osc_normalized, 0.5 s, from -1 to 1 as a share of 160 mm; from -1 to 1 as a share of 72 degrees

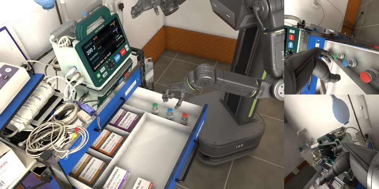R 461 -28 412, 37 89 -25, 93 -37 4, 81, tips 13 -10 103, 18 89 104, 3 90 105, -11 90 102, -24 88 86. L 439 217 113, 44 20 -87, -42 91 0, 46, tips 13 -10 105, 20 -69 106, 5 -69 105, -9 -34 54, -18 -33 49. Camera 714 892 866, -16 -70 -69, -96 28 -7

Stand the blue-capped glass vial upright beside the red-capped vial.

[0.000, 0.003, 0.000, 0.000, 0.000, 0.000, -1.00, 0.000, 0.000, 0.000, 0.000, 0.000, 0.000, 0.000, 0.000, 0.000, 0.000, 0.000, 0.000, 0.000, 0.000, 0.000, 0.000, 0.113, 0.089, 0.000, 0.000, 0.000, -0.15, 0.000, 0.000, 0.000, 0.000, 0.000, 0.000, 0.000, 0.000, 0.000, 0.000, 0.000, 0.000, 0.000, 0.002, 0.013]
